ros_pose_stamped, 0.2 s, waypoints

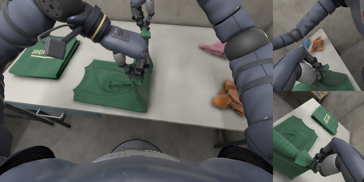R 567 -25 1062, -1 -9 -100, 11 99 -9, 0, tips 16 34 124, 21 49 125, 2 50 126, -13 47 122, -28 49 110. L 332 0 1063, -2 -17 -98, 10 98 -17, 2, tips 15 -33 125, 22 -49 125, 6 -51 126, -13 -47 122, -28 -49 110. Base. Head 0 60. Camera 117 0 1335, 50 0 -87, 0 -100 0
right_pose: {position: {x: 0.5674, y: -0.0249, z: 1.0617}, orientation: {x: -0.054, y: -0.997, z: 0.046, w: 0.002}}
right_gripper: {position: 0.0002}
right_thumb: {thumb_x: 0.0156, thumb_y: 0.0344, thumb_z: 0.1243}
right_index: {index_x: 0.0213, index_y: 0.0494, index_z: 0.1254}
right_middle: {middle_x: 0.0023, middle_y: 0.0497, middle_z: 0.1258}
right_ring: {ring_x: -0.0126, ring_y: 0.0475, ring_z: 0.1220}
right_little: {little_x: -0.0277, little_y: 0.0487, little_z: 0.1095}
left_pose: {position: {x: 0.3323, y: -0.0003, z: 1.0627}, orientation: {x: -0.050, y: -0.995, z: 0.088, w: 0.004}}
left_gripper: {position: 0.0025}
left_thumb: {thumb_x: 0.0154, thumb_y: -0.0325, thumb_z: 0.1253}
left_index: {index_x: 0.0216, index_y: -0.0492, index_z: 0.1253}
left_middle: {middle_x: 0.0058, middle_y: -0.0508, middle_z: 0.1261}
left_ring: {ring_x: -0.0131, ring_y: -0.0473, ring_z: 0.1218}
left_little: {little_x: -0.0279, little_y: -0.0491, little_z: 0.1096}
base: {forward: 0.0000, left: 0.0000, turn_left: 0.000}
head: {pan: -0.002, tilt: 1.048}

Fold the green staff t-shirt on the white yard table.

right_pose: {position: {x: 0.5664, y: -0.0439, z: 1.0626}, orientation: {x: -0.071, y: -0.996, z: 0.046, w: 0.003}}
right_gripper: {position: 0.0000}
right_thumb: {thumb_x: 0.0188, thumb_y: 0.0664, thumb_z: 0.1097}
right_index: {index_x: 0.0187, index_y: 0.0310, index_z: 0.1163}
right_middle: {middle_x: 0.0046, middle_y: 0.0404, middle_z: 0.1205}
right_ring: {ring_x: -0.0126, ring_y: 0.0474, ring_z: 0.1220}
right_little: {little_x: -0.0275, little_y: 0.0492, little_z: 0.1091}
left_pose: {position: {x: 0.3323, y: -0.0112, z: 1.0626}, orientation: {x: -0.068, y: -0.994, z: 0.087, w: 0.006}}
left_gripper: {position: 0.0000}
left_thumb: {thumb_x: 0.0190, thumb_y: -0.0690, thumb_z: 0.1085}
left_index: {index_x: 0.0185, index_y: -0.0298, index_z: 0.1162}
left_middle: {middle_x: 0.0051, middle_y: -0.0404, middle_z: 0.1207}
left_ring: {ring_x: -0.0129, ring_y: -0.0471, ring_z: 0.1213}
left_little: {little_x: -0.0278, little_y: -0.0495, little_z: 0.1095}
base: {forward: 0.0000, left: 0.0000, turn_left: 0.032}
